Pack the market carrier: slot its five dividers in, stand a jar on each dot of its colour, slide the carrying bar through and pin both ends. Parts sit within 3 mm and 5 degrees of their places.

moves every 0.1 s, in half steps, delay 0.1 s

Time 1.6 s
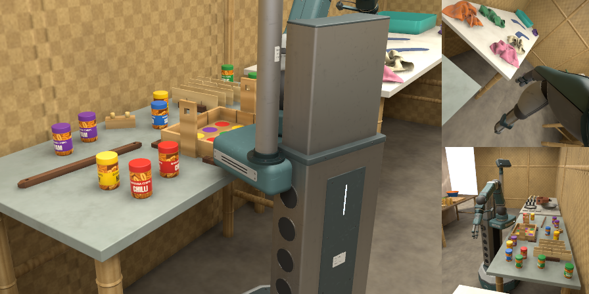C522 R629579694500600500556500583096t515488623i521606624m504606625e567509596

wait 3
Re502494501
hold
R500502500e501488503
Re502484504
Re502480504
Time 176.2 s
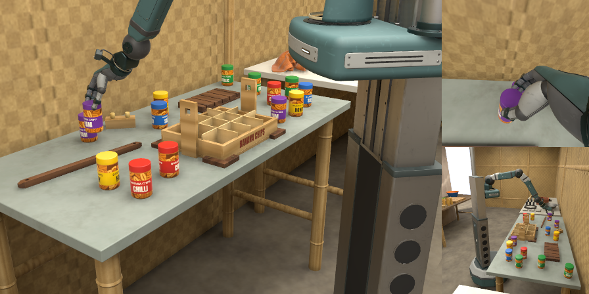C522 R410602598457588480456500590048t515514624i521576625m504577625e491485557

R605492526500512498500t500511499i500493499m500496499
R605492526500514498500t501512499
R603492526500514500500
R603492526498516498500
R603492526498516498500
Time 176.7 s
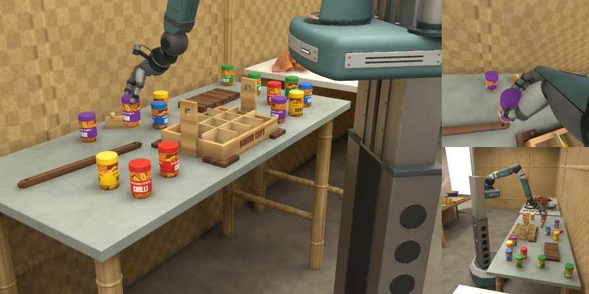C522 R438599605455588485468500595047t515514625i521576625m504577625e500474564

R603492526500516500500
R603492526500518500500
R605490526500518498500
R605490526500518498500
R605492526500520500500
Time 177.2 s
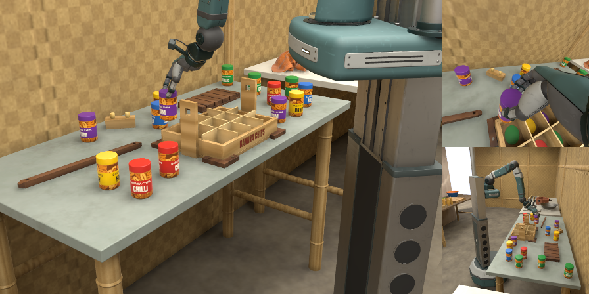C522 R465597612454588493484500599047t515514625i521576625m504577625e512467571

R603492526500522500500t501510499i499493499m501496499
R603492526500522498500
R605490526500522498500
R605490526500522500500
R605492526500524500500t500511498
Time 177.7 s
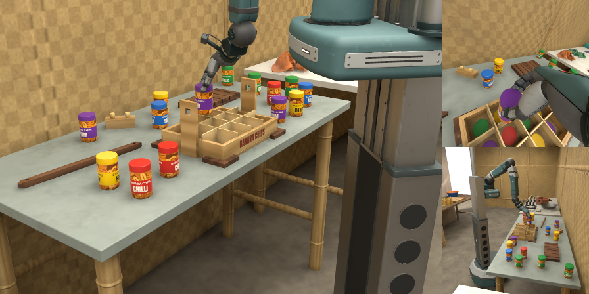C522 R492594618453588502504500600047t516514625i521576625m504577625e525462577

R605492528500524500500
R605492526500524498500
R605490526500524498500t501512499i500492499m500495499
R601496523500524500500t501513499
R595506523500524500500
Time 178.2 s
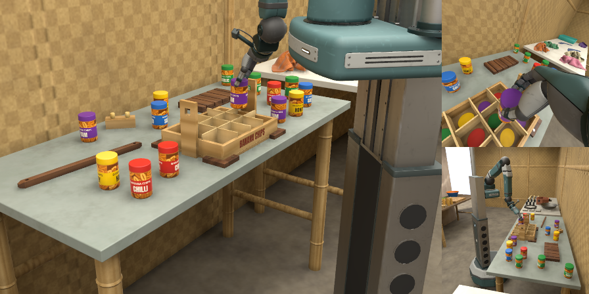C522 R519592625454588513526500596047t515514624i521576625m504577625e540460582

R573520516500518500500
R540532510
R514530503500502498500
R504516500t501511499i500493499
hold
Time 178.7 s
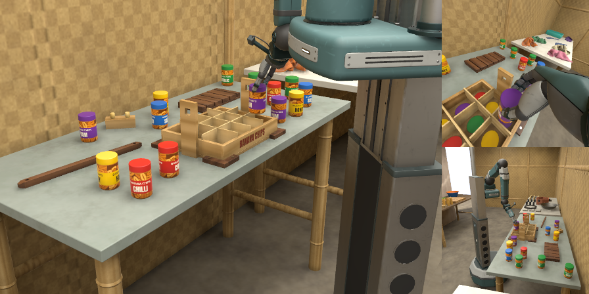C522 R528598628456588516534500594047t515514624i521576625m504577625e546465587

Rm500496499
hold
Ri499493499
hold
hold
R502512504
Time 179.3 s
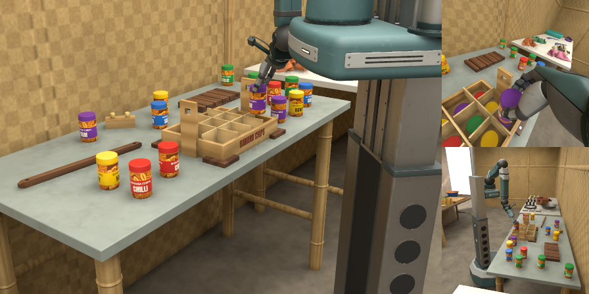C522 R529598628456588516534500594047t515514624i521576625m504577625e546465587

R504526508
R504542506
R502552502
R500554500500500500500
R500548500
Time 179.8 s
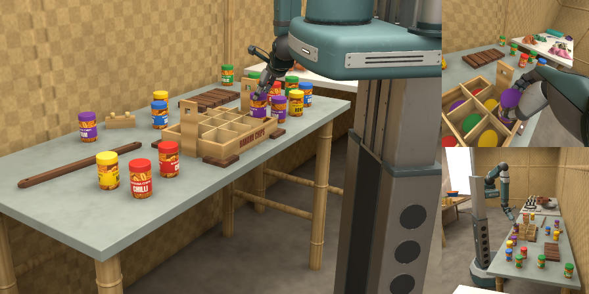C522 R529608629456589516534500594047t515514624i521576625m504577625e545476592

R500536500
R502526500
R502514498
hold
hold
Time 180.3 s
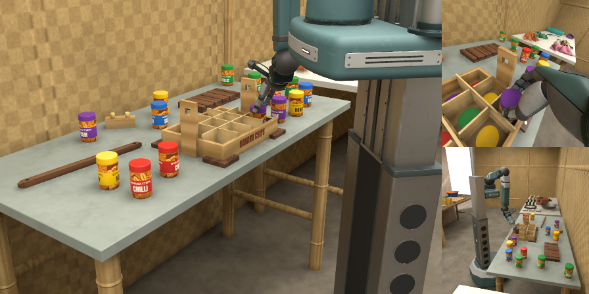C522 R529615629456589516534499594047t515514624i521576625m504577625e545483594

Rt501509499i500495499m500497499
Rt500503500i500498500m500499500
Rt500499500i500501500m500501500
Rt500497500i500503500m500503500
Rt500495500i500505500m500505500
Rt500494500i500507500m500506500
Rt500497500
hold
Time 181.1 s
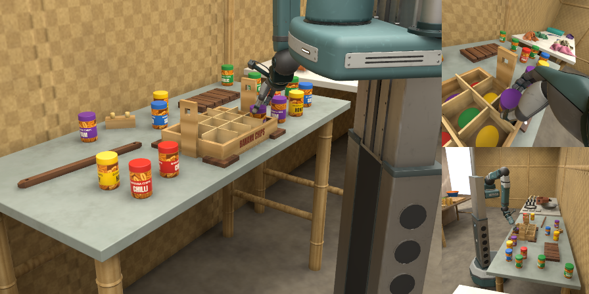C522 R529615629456589516534499594060t515508625i521583625m504583625e545482594

R500496500t500501500
R500476500
R498450500
R490426493500496500500
R481416483500492498500
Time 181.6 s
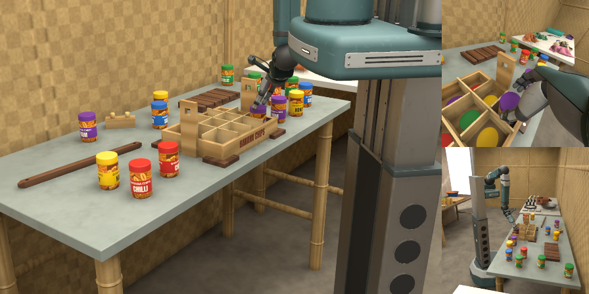C522 R529608629456588516534499594061t515509625i521585625m504584625e545473590

R462422464498484494500
R441436447496476492500
R425450438496470492500
R420460432499466490500
R420466430499464490500
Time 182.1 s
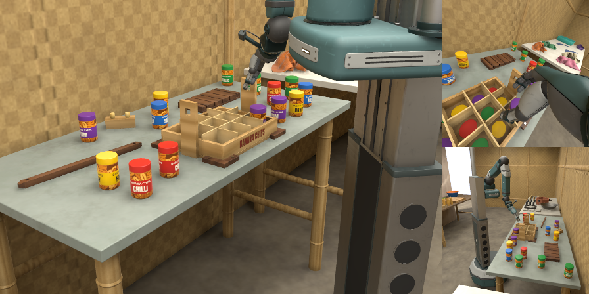C522 R516591616460591507515499599061t515509625i521585625m504584625e537455577

R420470430499464490500
R422474432499464490500
R422478432501462490500
R423482434500462492500
R423486434500464492500
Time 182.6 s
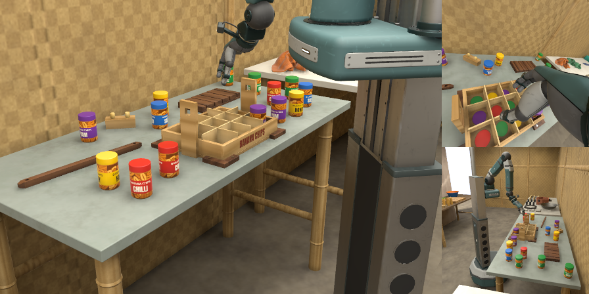C522 R497584598469595495481499598061t515509625i521585625m504584625e526447564

R423490434502464492500
R425492434502464492500
R425496436502464492500
R427498434504464492500
R428502432504462492500
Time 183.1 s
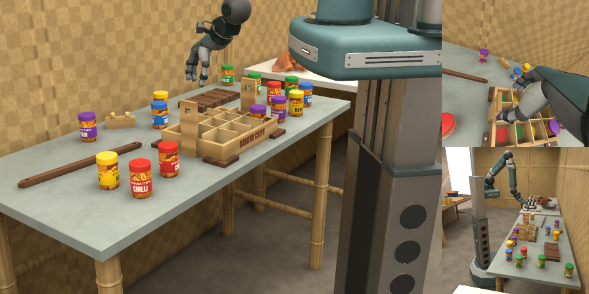C522 R478582581480597489450500587061t515509625i521585625m504584625e517445552

R428504432504464492500
R426508432504464494500
R426512432506464494500
R426514430506464494500
R426518430506464494500
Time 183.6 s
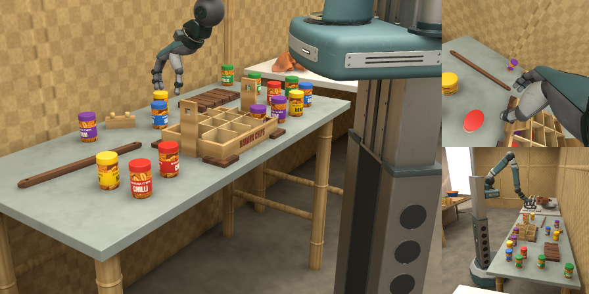C522 R460584564491599489424500565061t515509625i521585625m504584625e507447543

R426522428508464496500
R424526426508464496500
R424528426508464496500
R424534424508464496500
R430544430508468498500
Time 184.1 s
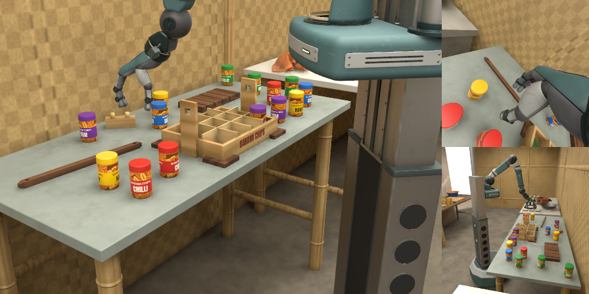C522 R441590546498600495407500536061t515509625i521585625m504584625e495456533

R437552439508472498500
R454562453506480500500
R473568473502490500500
R489562487
R498548494
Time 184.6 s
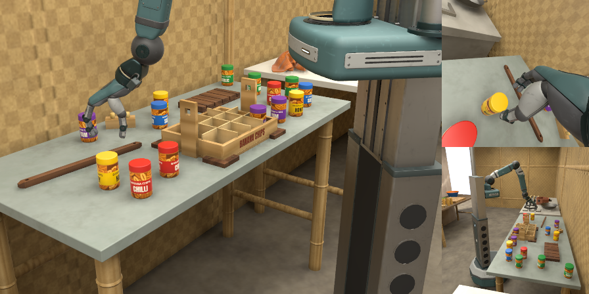C522 R428606534501600500402501518061t515509625i521585625m504584625e485471528

R502526498500500502500
R500508500
hold
hold
hold
R500514500
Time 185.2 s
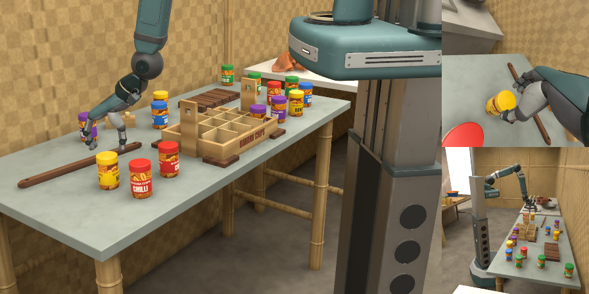C522 R428611534500600500402500518061t515509625i521585625m504584625e483474528

R500528500
R498534500
R498530500
R500520500
hold
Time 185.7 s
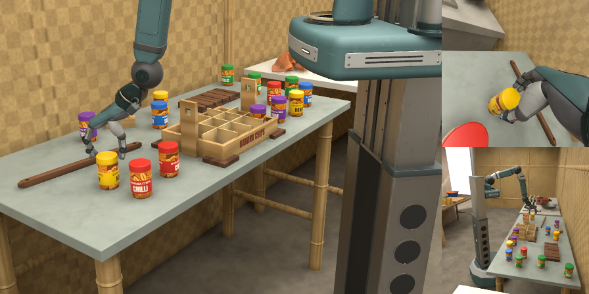C522 R428618534500600500402500518061t515509625i521585625m504584625e481481528

hold
hold
Rt500505500i500495500m500495500
hold
Ri500495500m500495500
Rt500504500i500495500m500495500
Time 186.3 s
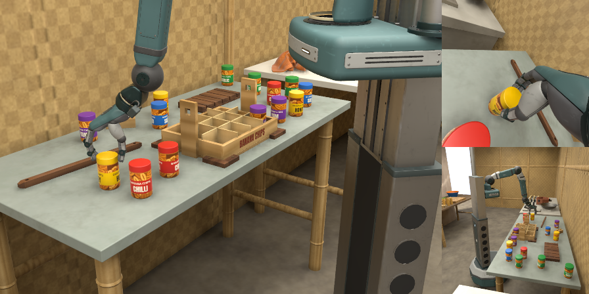C522 R428618534500600500402500518052t515513625i521580625m504580625e481481528

Rt500504500
Rt500499500i501500500m500499500
Rt500506499i500497499m500499499
Rt501512498i500493499m500497499
Rt501516498i499490499m500495499
hold
R500486500t501516498i500489499m500493499
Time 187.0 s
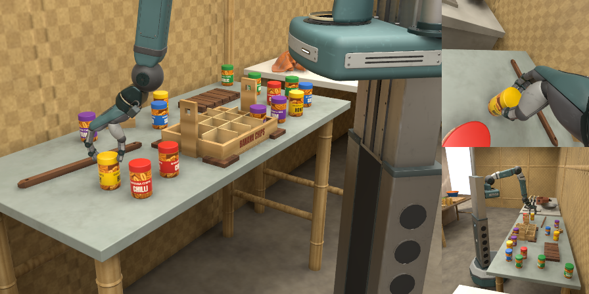C522 R428618534500600500402500518047t515516624i521577625m504577625e481481528

R502464500
R506440504t500514498i500490498m501494499
R511422511500502500500t500512498i499492499m501495499
R521414519500504500500t500511499i499493499m500496499
R532414530500508500500t501510499i499494499
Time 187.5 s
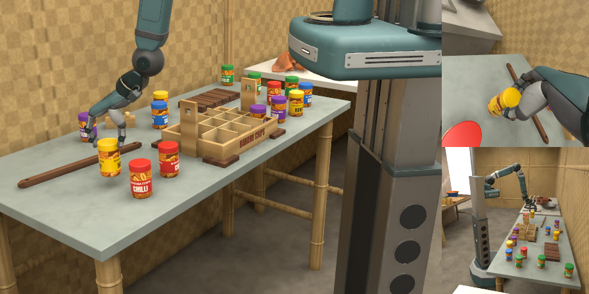C522 R430604536500600500402500519047t515515624i521577625m504577625e487466529

R544422540500510498500t501509499
R555432549500514498500
R563438555500516500500t500510499m501497499
R567442562500518500500t500511499
R571448564500520498500
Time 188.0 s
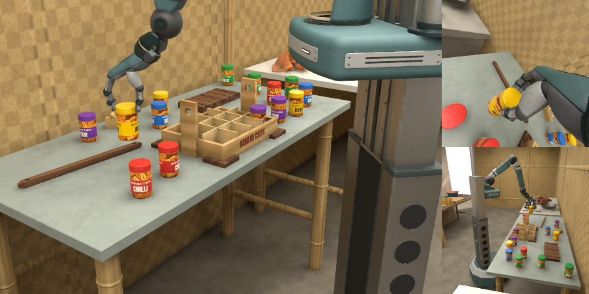C522 R443585547499600500405499531047t515515624i521577625m504577625e502448534

R571452566500520498500m500496499
R572456568500522498500t501512498i500493499
R576462570500524500500
R578468572500524500500
R578472572500526498500
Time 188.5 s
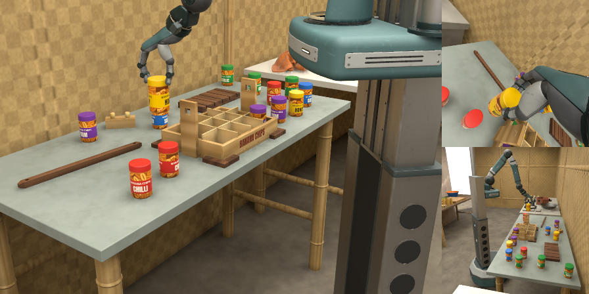C522 R463573564499600500413500549047t515515624i521577625m504577625e518438539

R580478574500526498500t501512499
R582486575502528500500i500492499m500495499
R582492577502528500500
R584500579500530498500
R584506577500530498500
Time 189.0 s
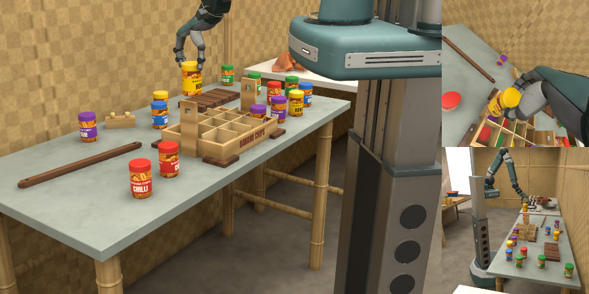C522 R483569582499600500428500569047t515515624i522577625m504577625e530434545

R584512577500530500500
R584516577502530500500t501511498i499493499m500496499
R584522577502528498500t501511499i499494499
R580532572500526498500
R575540566500526500500i500493499
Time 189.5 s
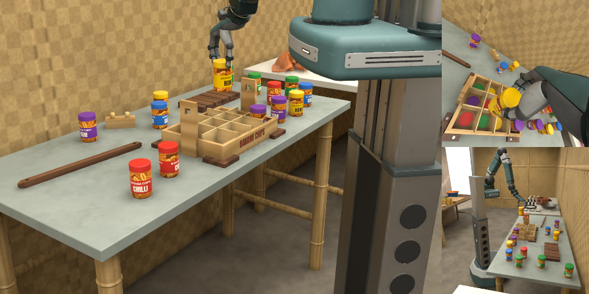C522 R504573601500600500449500586047t515515624i521577625m504577625e536438557

R563550557502522500500
R552562545502516500500
R538568532500510498500
R525570521500506498500
R515564511502504500500
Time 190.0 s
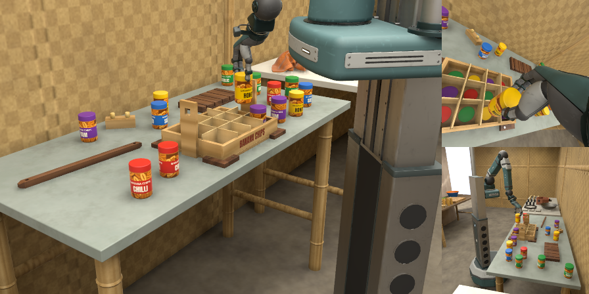C522 R517588613500600500463500593047t515515624i522577625m504577625e537451573

R508552504
R502534502
R500514500500500500500
R500502500
hold
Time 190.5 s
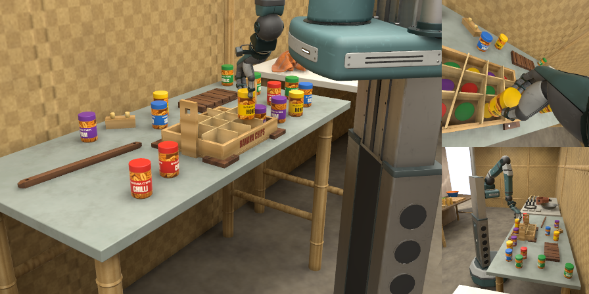C522 R518598614500600500464500593047t515515624i522577625m504577625e536458579

hold
hold
R500518502500502500500
R500538504498504502500
R500552504
R500554502
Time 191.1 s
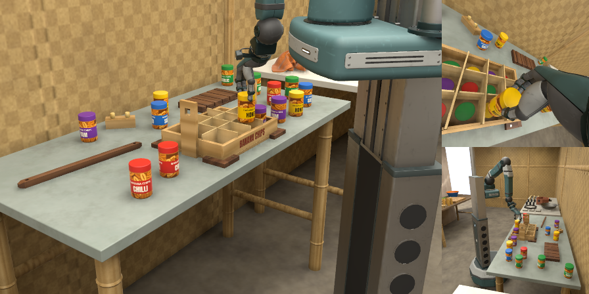C522 R518603614499600499466500594047t515515624i522577625m504577625e534464583

R502548500
R500538500
R500530500
R500524498
hold
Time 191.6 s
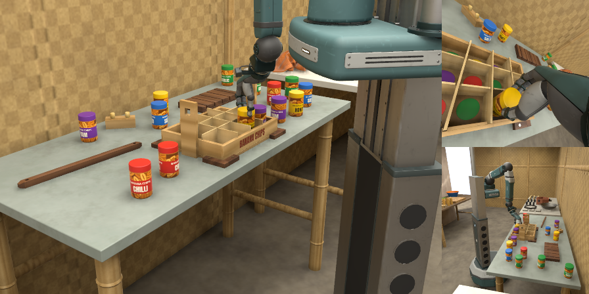C522 R518614615499600499466500594047t515515624i522577625m504577625e533474587

R500502500
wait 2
R500500500t500505500i500497500m500498500
Rt500499500i500499500m500499500
Rt500498500i500502500m500502500
Rt500496500i500504500m500504500
Rt500495500i500508500m500508500
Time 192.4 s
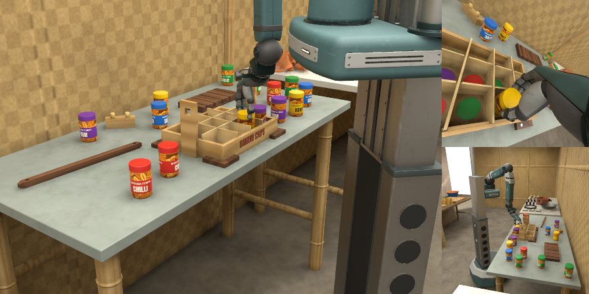C522 R518615614499600499466500594052t515512625i522579625m503579625e533475588

Rt500496500i500506500m500506500
Rt500498500
hold
R500488500m501500500
R500466500t500501500
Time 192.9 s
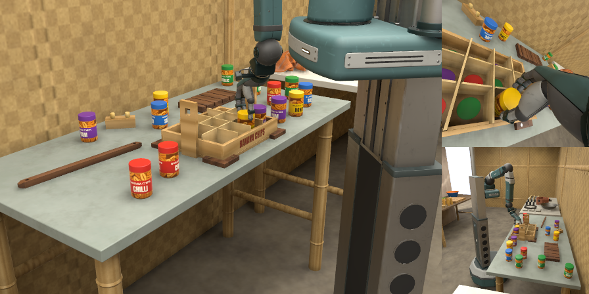C522 R518615614499600499466500594061t515508625i522584625m504585625e533474587

R500442494
R497426480500498500500
R492434458500492500500
R486460427500488500500
R477486407500484500500
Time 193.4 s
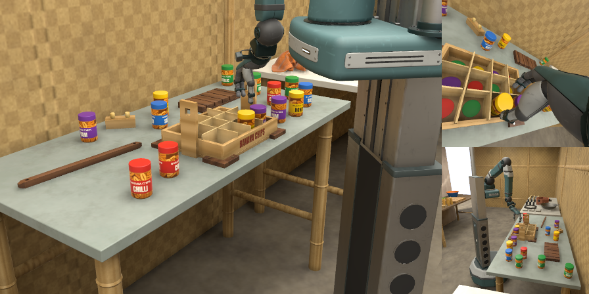C522 R517600606499600500461500592061t515509625i522584625m504585625e533459579

R471500400500480500500
R463506402500476500500
R451510407500472500500
R439510413498468500500
R430508416498466500500
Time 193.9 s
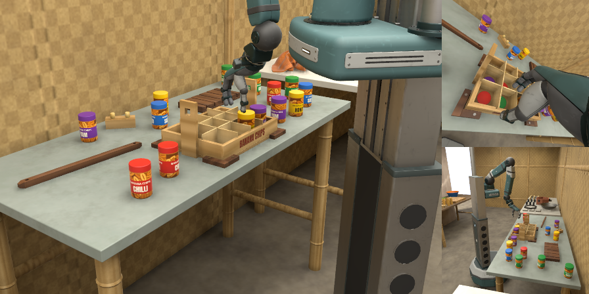C522 R506601581499600500441500581061t515509625i522584625m504585625e518461572

R428508418500464500500
R431508414500464500500
R433508414498466500500
R436508416498466500500
R444506429500472502500
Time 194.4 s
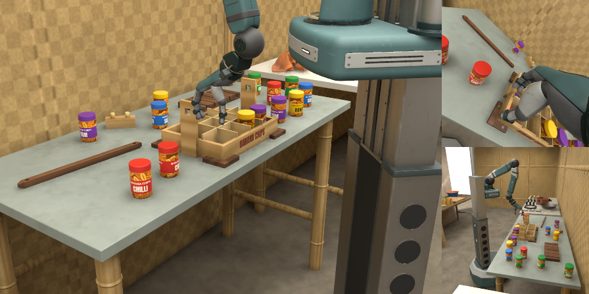C522 R489603560500600500418500558061t515509625i522584625m504585625e501463556

R455504449500480502500
R470502470500488500500
hold
R496500496
hold
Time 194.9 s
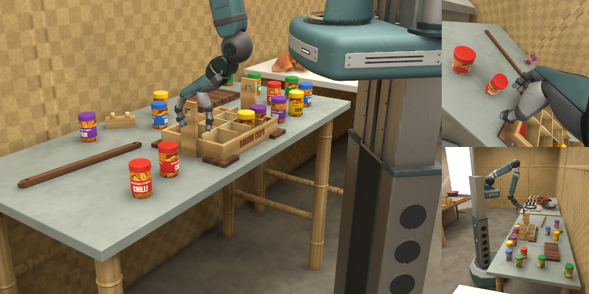C522 R483603553500600500413500549061t515509625i522584625m504585625e496464549

R498500498500500500500
B500500502
R500500500 B501500508
B502500516
B503500526
B504500534
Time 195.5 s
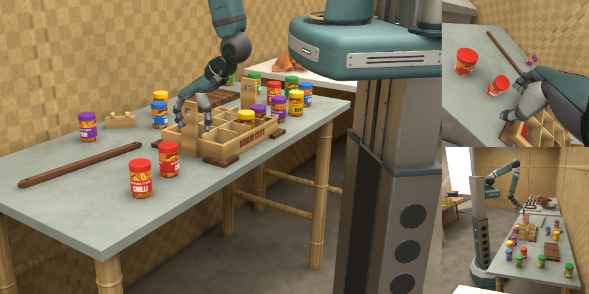C522 R481604550500600499411500546061t515509625i522584625m504585625e494464546

B505500542
R500500498 B506500550
B507500557
B507500563
B508501569
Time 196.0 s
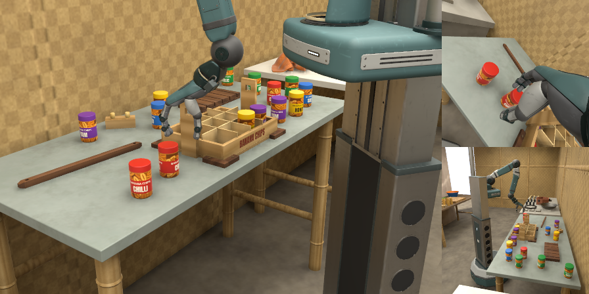C522 R474604532500600499405500530061t515509625i522584625m504585625e487464530

R500500500500500500500 B509501574
B510501578
B510501582
R501498498 B510501585
B510501587
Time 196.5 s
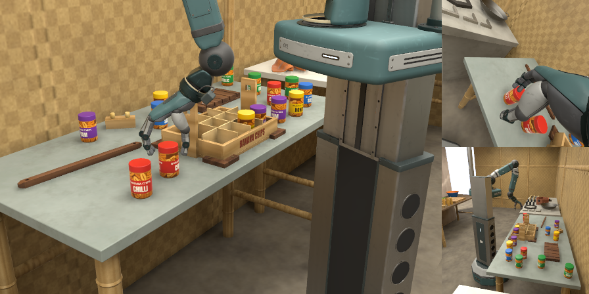C522 R469604502500600499400500503061t515509625i522584625m504585625e482464503

B511501588
B511501587
B510501586
B510501584
B510501581
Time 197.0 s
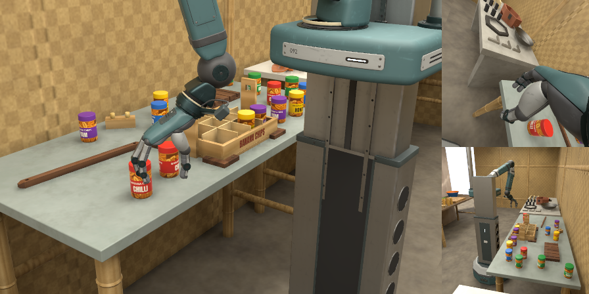C522 R473603468500600499404500472061t515509625i522584625m504585625e486464473

B510501577
B509501573
R500500500 B508500567
B507500560
B507500553
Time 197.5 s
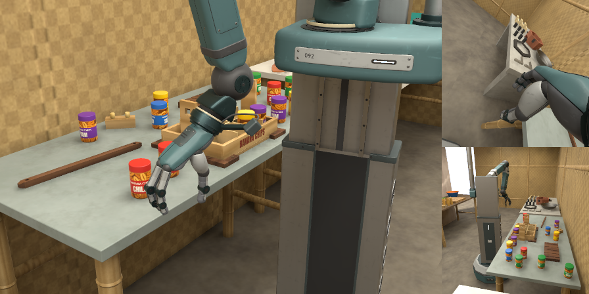C522 R485603442500600499415500448061t515509625i522584625m504585625e495464451

B506500547
R500500500 B505500539
B504500530
R499500503 B503500521
B501500513
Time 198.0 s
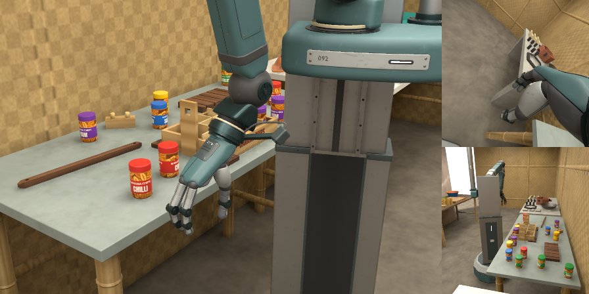C522 R495603429500600500423500436061t515509625i522584625m504585625e503464440

hold
B496500495
B488500487
B479501478
R499498504 B471501469
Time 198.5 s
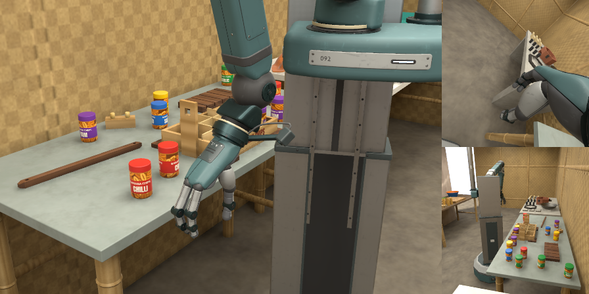C522 R495604431500600500423500436061t515509625i522584625m504585625e503464445

B464501462
B457502457
B450503450
B445503446
B440504443
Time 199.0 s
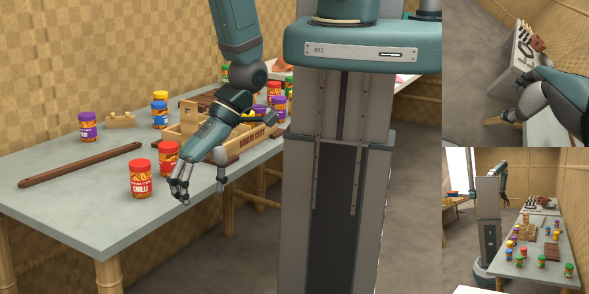C522 R491604464500600500414500448061t515509625i522584625m504585625e501464479

B435504439
R501500502 B431505436
B430505434
B428505433
B427505434
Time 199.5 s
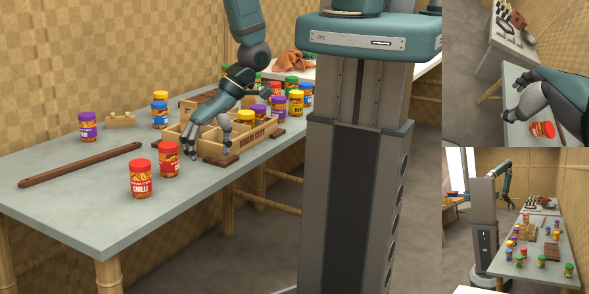C522 R495604516500600500405500470061t515509625i522584625m504585625e508464529

B428505434
B430505435
R499500499500502500500 B432505438
B436504442
R500500500500500500500 B440504447
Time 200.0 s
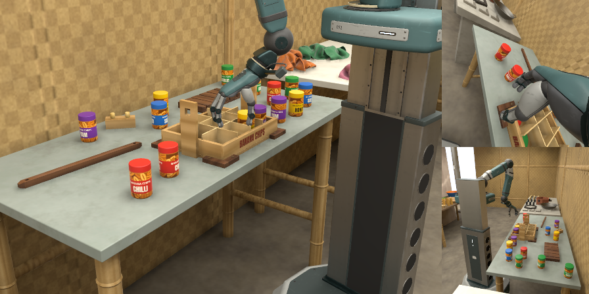C522 R513604567500600499400500495061t515509625i522584625m504585625e528464576

B445503450
B451503455
B458502461
B464502468
B472502475
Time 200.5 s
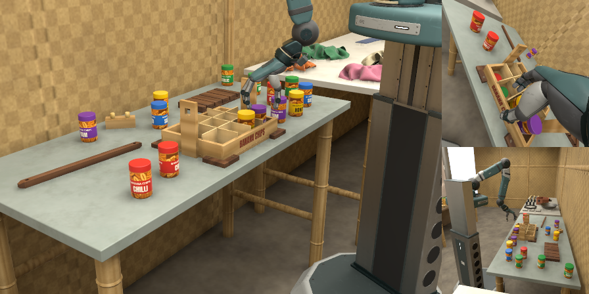C522 R533604600500600499401500512061t515509625i522584625m504585625e548464604

B480501483
R499500497 B488501491
hold
hold
hold
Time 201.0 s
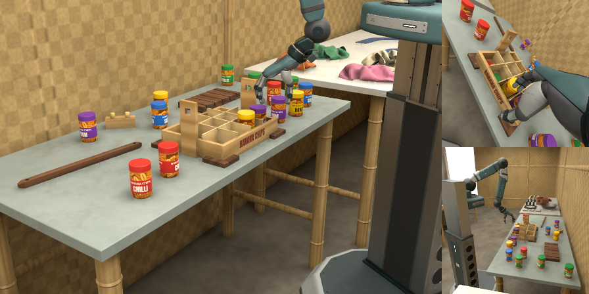C522 R540603608500600499401500516061t515509625i522584625m504585625e553464609

hold
hold
hold
hold
hold
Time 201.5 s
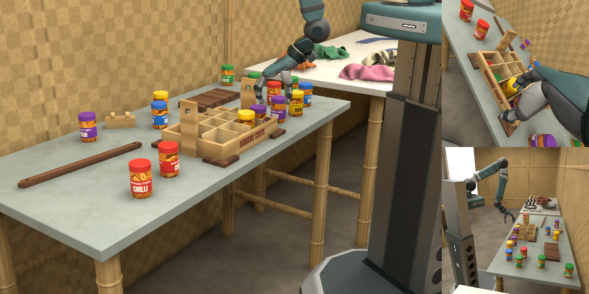C522 R539604608500600499401500516061t515509625i522584625m504585625e553464610

R483498484497496501500 B500500500
R465496465496494500500
R445494446494490499500
R432494434493490501500
R424492428490490502500
